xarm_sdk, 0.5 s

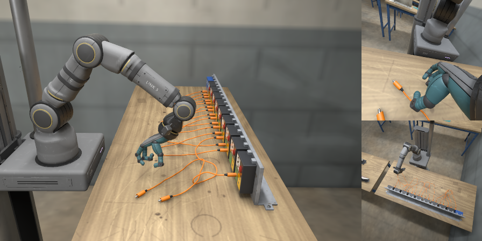R 379 -115 931, -5 -38 -93, -85 51 -16, 22, tips 13 15 91, 13 63 92, 5 37 63. Base. Camera 440 -879 1422, 4 92 -40, 100 -3 3
arm.set_servo_cartesian([378.7, -114.6, 931.2, -170.2, -20.2, -124.4])
arm.set_gripper_position(236)
arm.move_thumb(13.0, 15.1, 90.8)
arm.move_index(13.4, 63.5, 91.7)
arm.move_middle(5.4, 36.7, 62.6)
base.move(0.0, 0.0, 0.0)

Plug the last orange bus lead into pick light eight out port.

arm.set_servo_cartesian([365.6, -142.4, 945.6, -177.8, -25.1, -111.6])
arm.set_gripper_position(237)
arm.move_thumb(13.1, 14.2, 90.8)
arm.move_index(13.0, 63.3, 91.5)
arm.move_middle(5.4, 36.7, 62.7)
base.move(0.2, 0.0, 0.0)
